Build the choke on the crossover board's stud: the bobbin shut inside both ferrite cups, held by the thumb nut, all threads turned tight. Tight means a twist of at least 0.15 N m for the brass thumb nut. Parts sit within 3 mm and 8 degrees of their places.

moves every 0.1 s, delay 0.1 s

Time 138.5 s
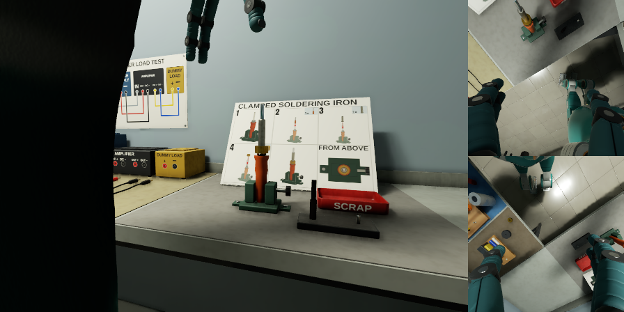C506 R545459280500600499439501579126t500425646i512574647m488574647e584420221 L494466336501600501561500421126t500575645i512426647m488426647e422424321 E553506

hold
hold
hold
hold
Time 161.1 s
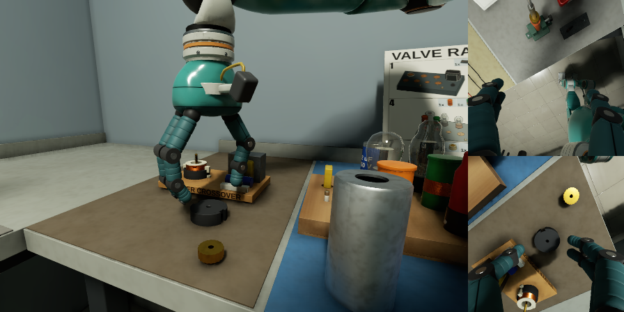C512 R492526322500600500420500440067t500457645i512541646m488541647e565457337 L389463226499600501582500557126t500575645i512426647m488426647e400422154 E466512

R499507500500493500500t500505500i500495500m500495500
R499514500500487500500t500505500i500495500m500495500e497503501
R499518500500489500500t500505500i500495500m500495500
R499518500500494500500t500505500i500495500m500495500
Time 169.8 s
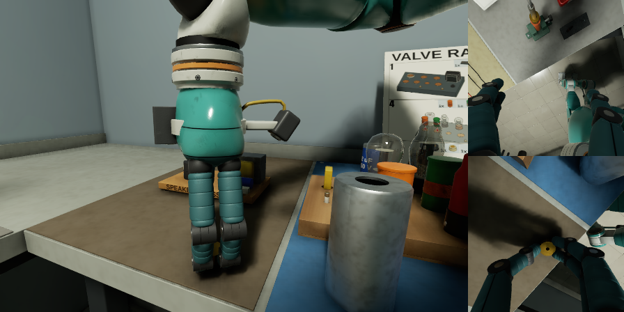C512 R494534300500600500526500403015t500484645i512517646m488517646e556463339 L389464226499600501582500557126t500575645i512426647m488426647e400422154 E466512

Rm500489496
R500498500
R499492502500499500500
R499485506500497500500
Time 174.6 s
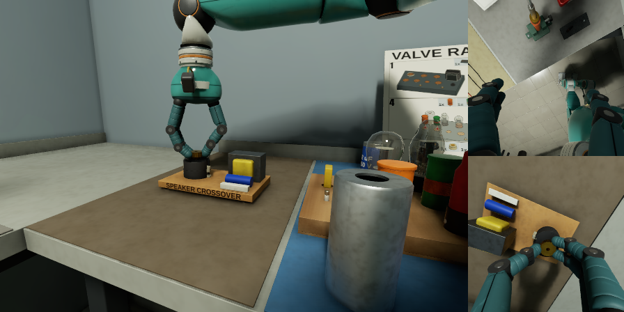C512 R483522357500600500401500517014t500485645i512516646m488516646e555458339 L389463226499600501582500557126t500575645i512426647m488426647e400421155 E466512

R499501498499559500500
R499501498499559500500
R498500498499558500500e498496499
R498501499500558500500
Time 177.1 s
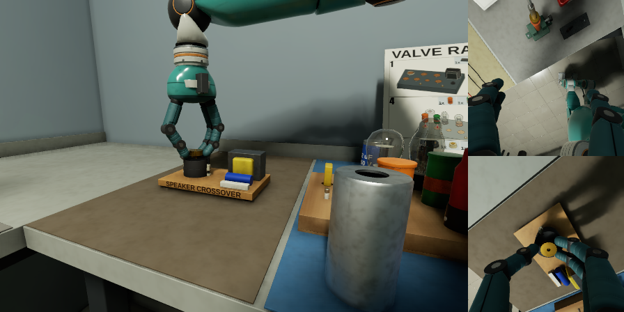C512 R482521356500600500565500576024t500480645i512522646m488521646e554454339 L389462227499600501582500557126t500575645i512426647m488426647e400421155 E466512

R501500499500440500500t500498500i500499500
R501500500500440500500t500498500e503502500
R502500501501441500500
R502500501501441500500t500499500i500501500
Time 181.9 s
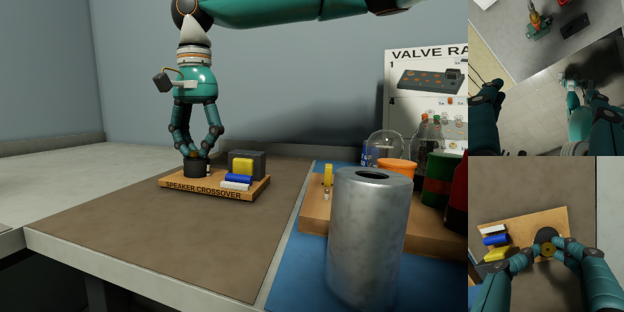C512 R483521357500600500421500562014t500485644i512516646m488517646e555457339 L389463227499600501582500557126t500575645i512426647m488426647e400421155 E466512

R498499499500557500500t500509496i500493497
R498499499499558500500t500508497i500493498m500492497e498495499
R498500500499558500500i500494498
R498499500500557500500
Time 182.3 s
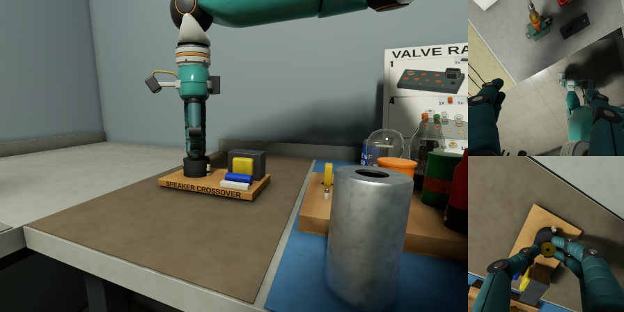C512 R482521356500600500506500600015t500484645i512517646m488517646e554454339 L389462227499600501582500557126t500575645i512426647m488426647e400421155 E466512

R498499500500557500500
R499500501500558501500e500495499
R499500501499558501500m500492497
R499499501499557500500
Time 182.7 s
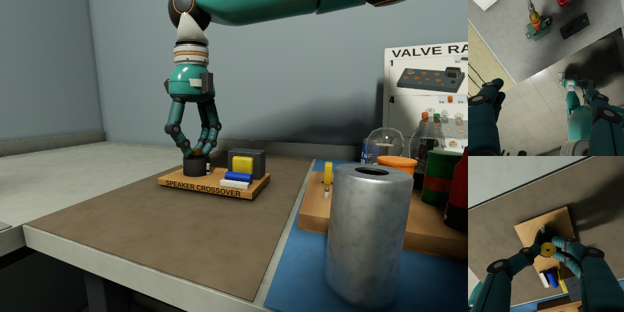C512 R481521357500600500579500561015t500484645i512517646m488517646e553453339 L389462227499600501582500557126t500575645i512426647m488426647e400421155 E466512

R499500501499553500500
R499500501500534500500
R500499500500513500500
hold
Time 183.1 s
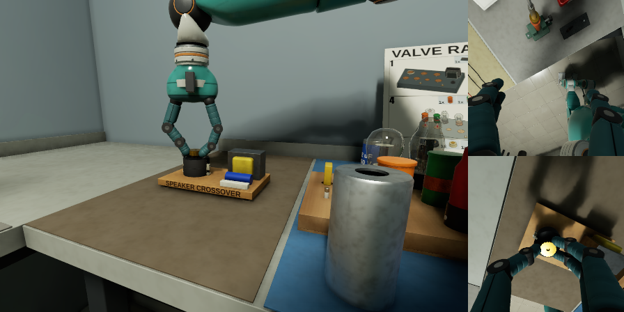C512 R481521357500600500600500506015t500485645i512517646m488517646e553453339 L389462227499600501582500557126t500575645i512426647m488426647e400421155 E466512

hold
hold
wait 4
R500499500500498500500t500504499i500497499m500496499
R500499500500496500500t500501500i500499500m500499500
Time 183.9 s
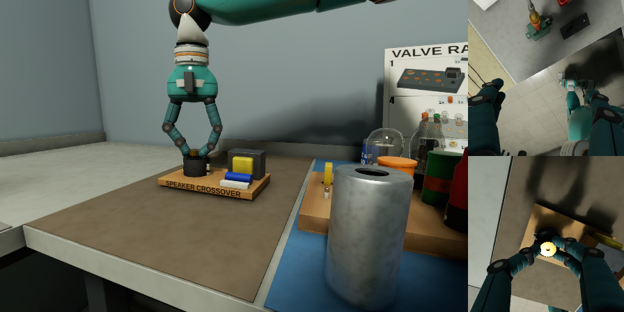C512 R481521357500600500600500504015t500485645i512517646m488517646e553453339 L389462227499600501582500557126t500575645i512426647m488426647e400421155 E466512

R500499499500492500500t500499500i500501500m500502500e500495499
R500499499500485500500t500497500i500503500m500503500
R500499499501467500500t500496500i500504500m500504500
R501501499501450500500
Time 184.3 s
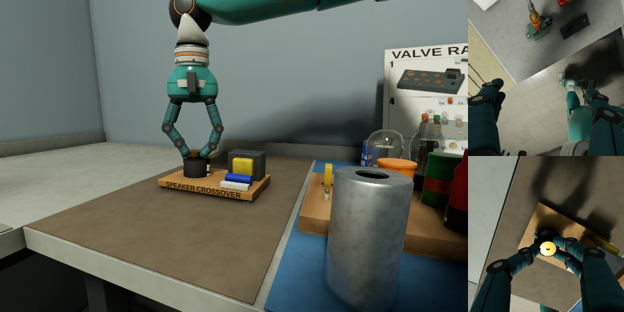C512 R481521357500600500599500517019t500483645i512519647m488519647e553452338 L389463227499600501582500557126t500575645i512426647m488426647e400421155 E466512

R501500499501443500500
R501500499501441499500t500498500e502502500
R502500499500440499500t500498500
R502500499500440500500
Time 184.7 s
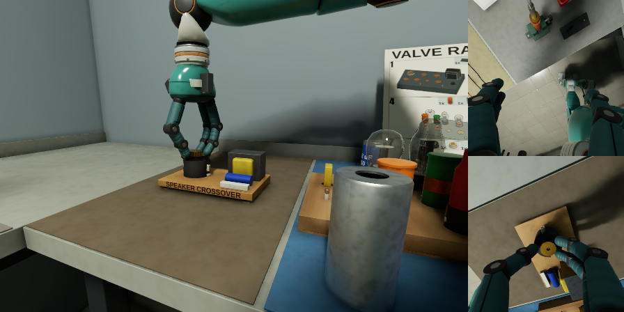C512 R482521356500600500547500588025t500479645i512522647m488522647e554455339 L389463227499600501582500557126t500575645i512426647m488426647e400421155 E466512

R501501500500441500500e502502500
R501500500501440500500t500499500
R501499500501440500500
R502500501501440500500
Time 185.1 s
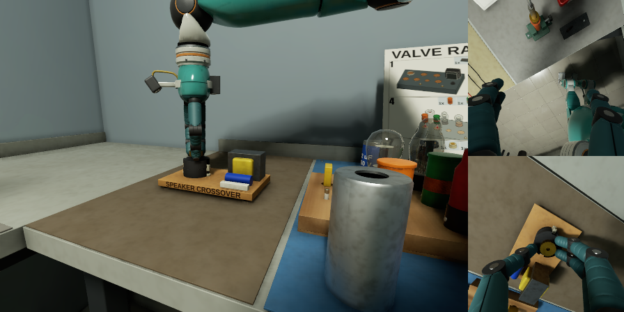C512 R482521356500600500471500596027t500478645i512522647m488522647e554455339 L389463227499600501582500557126t500575645i512426647m488426647e400421155 E466512

R502501502500441500500e501502500
R501500501500441500500
R500499501501440500500
R500500501501440500500e500502500
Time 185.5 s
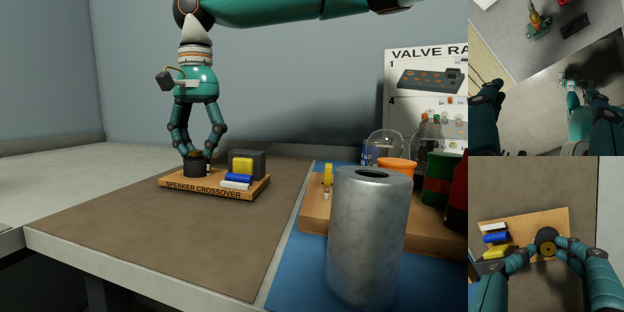C512 R483521357500600500404500528027t500477645i512522647m488522647e555457339 L389463227499600501582500557126t500575645i512426647m488426647e400421155 E466512

R500501502501440500500
R499500502501440500500
R499500501501441499500e498502501
R499500501501441499500
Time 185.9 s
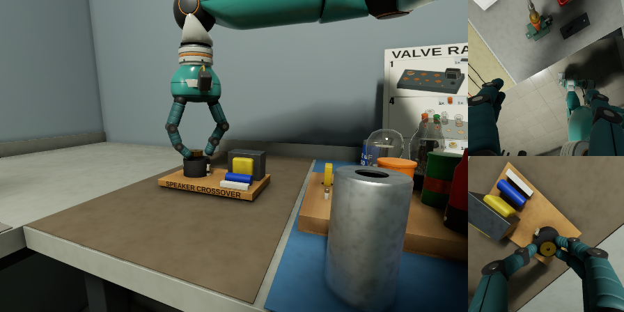C512 R483521357500600500418500443027t500477645i512522647m488522647e555458339 L389463227499600501582500557126t500575645i512426647m488426647e400421155 E466512

R499500501500440500500
R499500501500440500500e500500500
R499500501501441500500
R498499500501441500500
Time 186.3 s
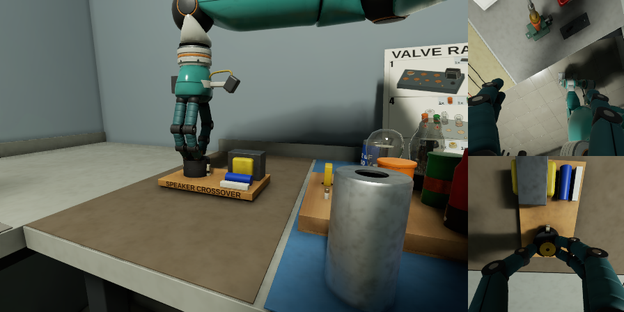C512 R482521358500600500481500402027t500477645i512522647m488522647e554459339 L389463227499600501582500557126t500575645i512426647m488426647e400421155 E466512

R498501499501440500500
R498500499501440500500e500500500
R499500499501440500500
R499500499500444500500
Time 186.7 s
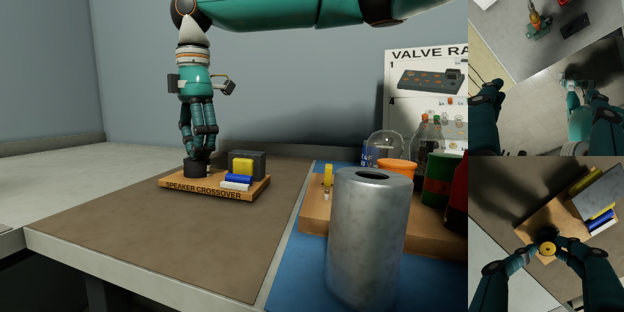C512 R482521358500600500572500431027t500477645i512522647m488522647e554460340 L389463227499600501582500557126t500575645i512426647m488426647e400421155 E466512

R500500499500465500500
hold
R500500500500498500500
hold
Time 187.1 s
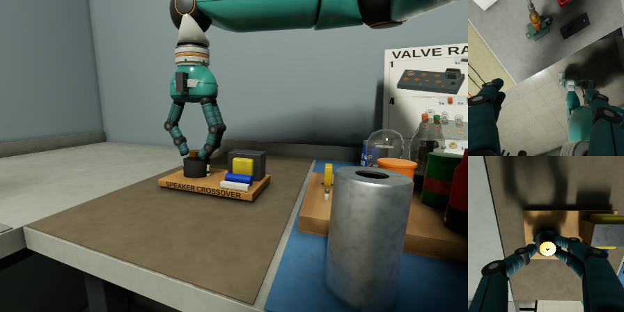C512 R481521357500600500594500467027t500477645i512522647m488522647e554461340 L389463227499600501582500557126t500575645i512426647m488426647e400421155 E466512

hold
hold
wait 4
R500500500500502500500t500504500i500494500m500495500
R500500501500504500500
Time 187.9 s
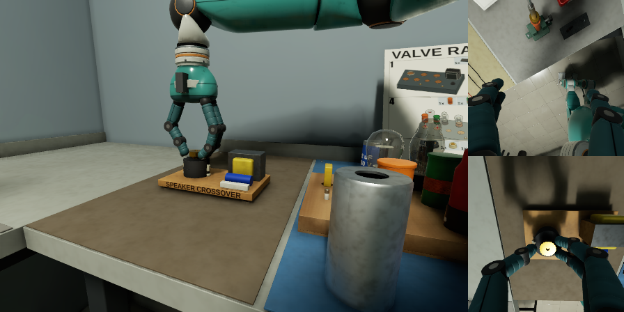C512 R481521357500600500594500467027t500477645i512522647m488522647e554461340 L389463227499600501582500557126t500575645i512426647m488426647e400421155 E466512

R500500501500507500500t500504500m500495500
R500501500500510500500i500498499m500498499
R500500500500519500500t500507497i500494497m500493497
R500500501500529500500t500513494i500489495m500489495e499497500
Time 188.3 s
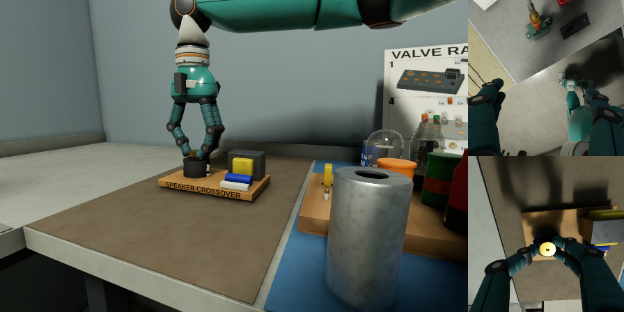C512 R481521357500600500590500457019t500481645i512517647m488518647e554461340 L389463227499600501582500557126t500575645i512426647m488426647e400421155 E466512

R500500501500542500500t500512495i500490496m500490496
R501499501500552500500t500513495i500489496m500488496e499496500
R501499501499556500500t500515494i500487495m500486495
R501499501499557500500
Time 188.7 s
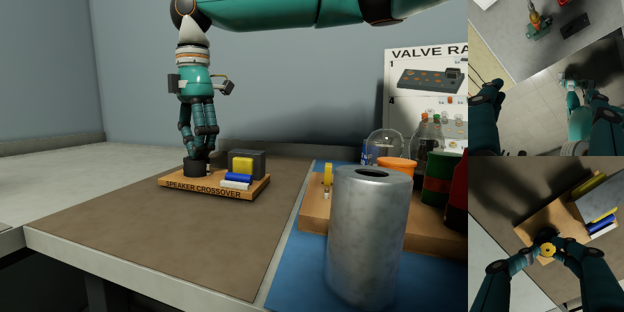C512 R482521358500600500551500414014t500484644i512516645m488516646e554460340 L389462227499600501582500557126t500575645i512426647m488426647e400421155 E466512

R501499500500558500500t500516493i500486495m500485495e503495499
R501499500500558500500t500515494m500486495
R501499500499557500500t500514494i500487495
R502499500499557500500
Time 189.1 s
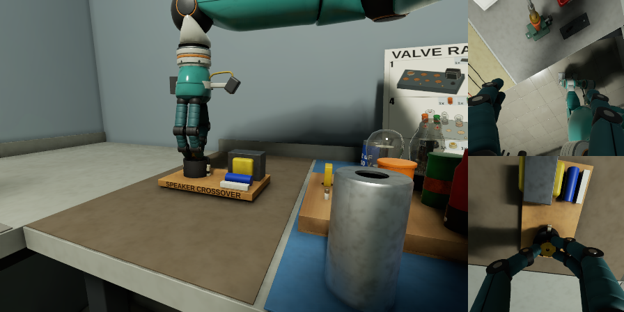C512 R482522358500600500469500405014t500484644i512515646m488516646e554459339 L389463227499600501582500557126t500575645i512426647m488426647e400421155 E466512

R501499500500558500500t500512495i500489496m500488496e502496500
R501499499500558500500
R501499499500558500500t500511495m500489496
R501499499499557500500t500511496i500490497e501495499 Le500500501
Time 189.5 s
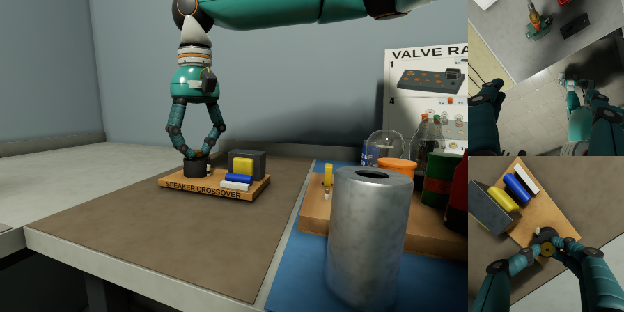C512 R483521357500600500404500471014t500484644i512515646m488516646e555458339 L389463227499600501582500557126t500575645i512426647m488426647e400421155 E466512

R501499499499557500500
R500499499500558500500t500510496m500490496
R500500499500558500500i500491496e500496499
R500500499499557500500t500509497i500491497m500491497
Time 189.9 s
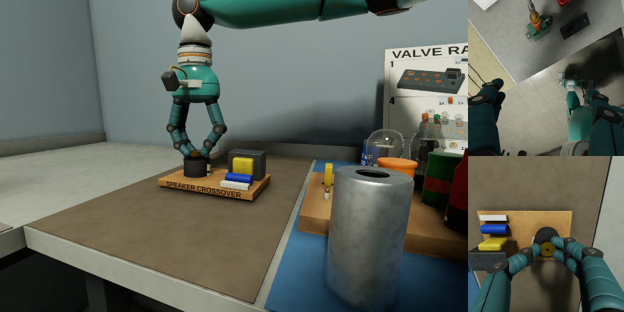C512 R483521357500600500415500553014t500484644i512515646m488516646e555456339 L389463227499600501582500557126t500575645i512426647m488426647e400421155 E466512

R499499499499557500500t500508497i500492497m500492497
R499499499499558500500
R499500499500558500500t500508497i500493497e499495499
R499500499500557500500t500507497m500493497
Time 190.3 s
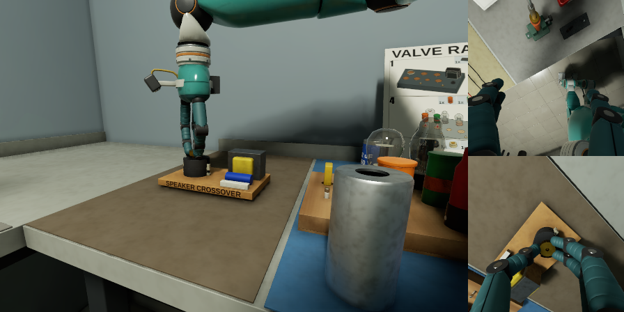C512 R482521357500600500474500596015t500484645i512515646m488516646e554456339 L389462227499600501582500557126t500575645i512426647m488426647e400421155 E466512

R499499499499557500500
R499499500499558501500e500495499
R499499500499558500500t500508497m500492497
R499499500500557500500t500509496i500492497m500491497
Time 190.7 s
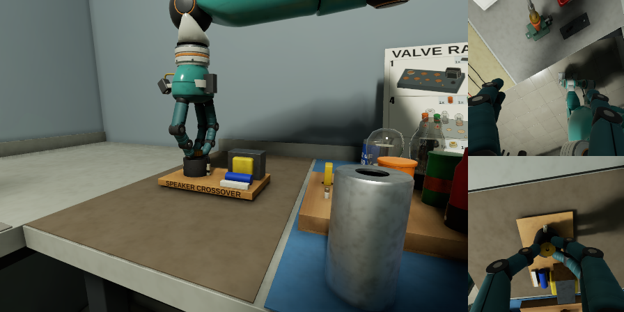C512 R482521357500600500564500577015t500483645i512515646m488516646e553454339 L389462227499600501582500557126t500575645i512426647m488426647e400421155 E466512

R499499500500557500500t500510496i500491497m500490497
R499499501500554500500e500496499
R499499500499534500500t500510496
R499499500500512500500
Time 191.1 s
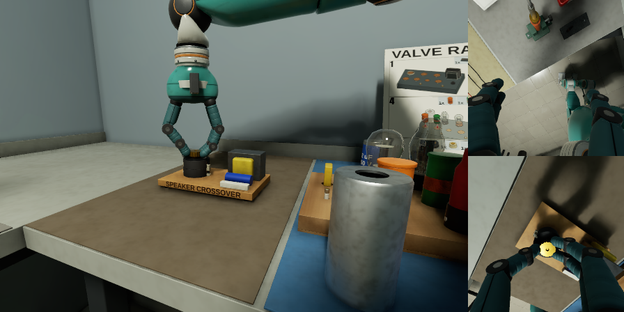C512 R482521357500600500599500515015t500484644i512515646m488516646e553453339 L389463227499600501582500557126t500575645i512426647m488426647e400421155 E466512

hold
hold
R499499500500498501500t500507498i500493498m500493498
R499499499500496501500t500502499i500498499m500498499
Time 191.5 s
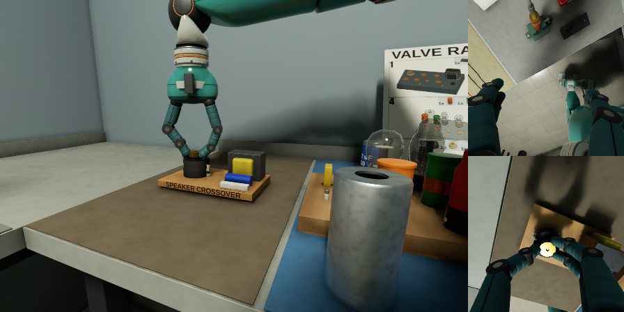C512 R481522357500600500600500504015t500484644i512515646m488516646e553453339 L389463227499600501582500557126t500575645i512426647m488426647e400421155 E466512

R499499499500492500500t500499500i500501500m500501500
R499499499500484500500t500498500i500502500m500502500
R500500499500467500500t500496500i500502500m500503500
R501500499501450500500i500501499e500500500
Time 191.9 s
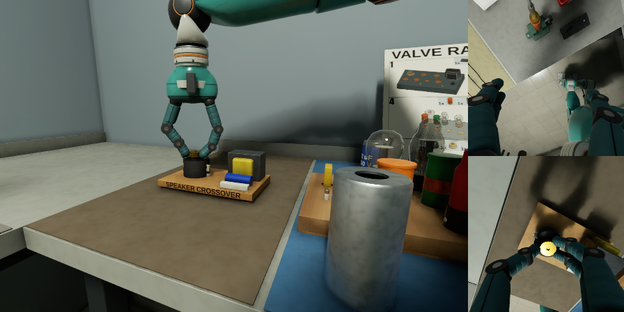C512 R481521357500600500597500524019t500482645i512519647m488518647e553454339 L389463227499600501582500557126t500575645i512426647m488426647e400421155 E466512

R501500499501442500500t500498500m500502500
R501500499501441500500
R502500499500441500500
R502500499500440499500e501501500
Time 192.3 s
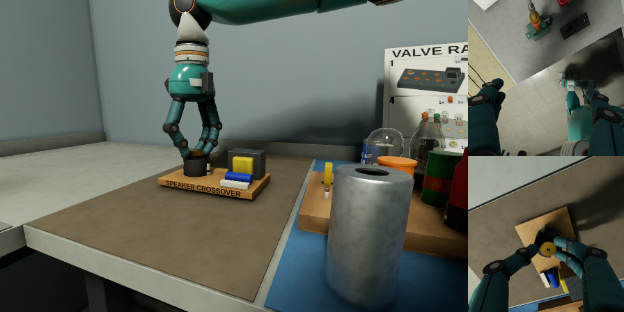C512 R481521357500600500556500583023t500480645i512520646m488521647e554454339 L389462227499600501582500557126t500575645i512426647m488426647e400421155 E466512

R502500500501440500500
R501500500501441500500t500499500i500501500
R502501501501441500500
R501500501500440500500m500501500e501501500
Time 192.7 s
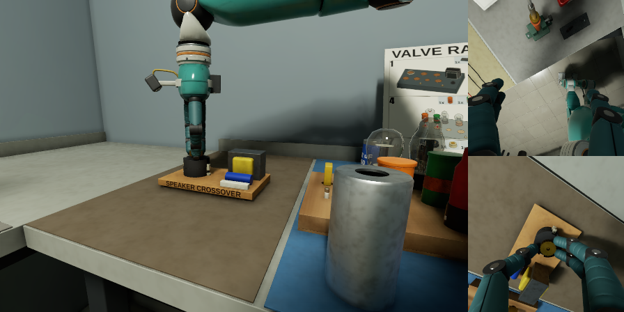C512 R482521356500600500472500596023t500480645i512520646m488521647e555455339 L389462227499600501582500557126t500575645i512426647m488426647e400421155 E466512

R502500501500440499500t500499501i500501501
R501500501501440500500t500499501
R501501501501440500500t500499501i500501501
R500500502501441500500t500499500i500501500e500502501
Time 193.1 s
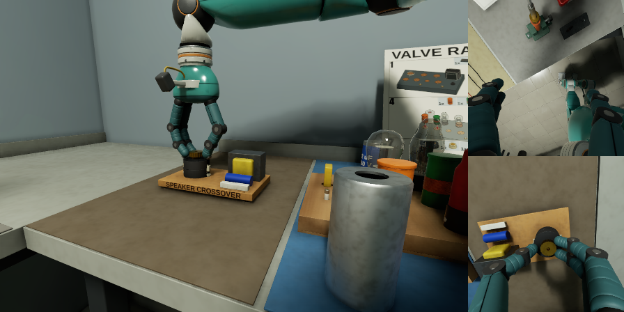C512 R483521357500600500404500528026t500478645i512521647m488522647e555458339 L389463227499600501582500557126t500575645i512426647m488426647e400421155 E466512

R499500502501441500500
R499500502501440500500
R500500501501440499500e498502501
R499500501501441499500
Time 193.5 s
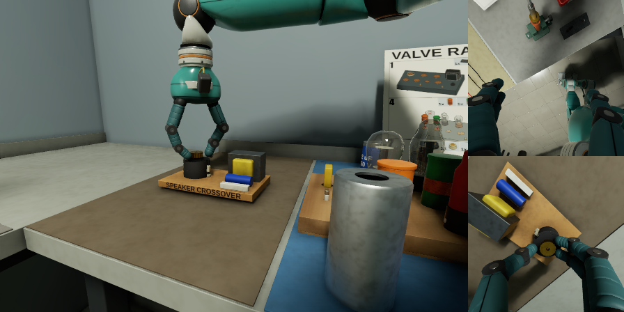C512 R483522358500600500418500443027t500477645i512522647m488522647e555459339 L389463227499600501582500557126t500575645i512426647m488426647e400422155 E466512

R499500501500441500500e498499501
R499500501500440500500
R499499501501440500500
R498500500501440500500
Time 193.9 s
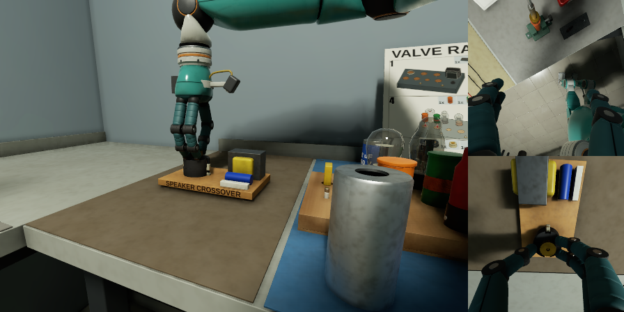C512 R482521358500600500492500400027t500477645i512522647m488522647e554459340 L389462227499600501582500557126t500575645i512426647m488426647e400421155 E466512

R498501499501441500500e499500500
R498500499500441500500
R499499499500440500500
R499501499501444500500
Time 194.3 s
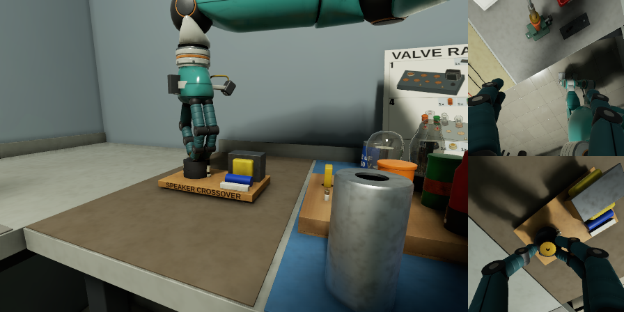C512 R482522358500600500572500431027t500477645i512522647m488522647e554461340 L389463226499600501582500557126t500575645i512426647m488426647e400421155 E466512

R499500499501465500500
R500500499500487500500
hold
hold
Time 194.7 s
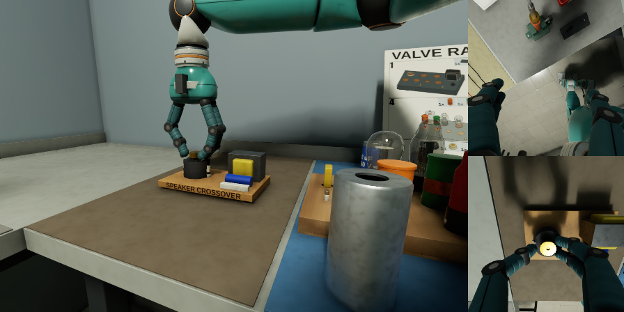C512 R481522357500600500595500467027t500477645i512522647m488522647e554462340 L389463226499600501582500557126t500575645i512426647m488426647e400421155 E466512

R500500501500502500500t500504500i500496500m500496500
R500500501500505500500t500505500i500495500m500495500
R500500500500507500500i500495500m500495500
R500500500500510500500t500502499i500498499m500498499
